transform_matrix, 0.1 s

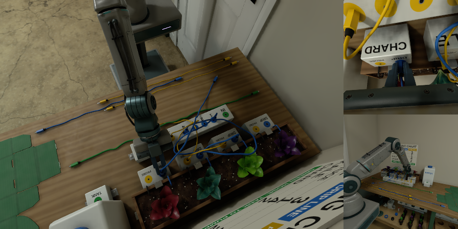R 795 -177 95, 72 -8 -69, 11 99 -1, 11. Camera 891 -186 714, -37 18 -91, 43 90 0
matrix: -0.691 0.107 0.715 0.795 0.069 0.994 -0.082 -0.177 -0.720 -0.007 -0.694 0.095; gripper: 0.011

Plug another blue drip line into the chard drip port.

matrix: -0.700 0.107 0.706 0.794 0.070 0.994 -0.081 -0.177 -0.711 -0.007 -0.703 0.093; gripper: 0.026
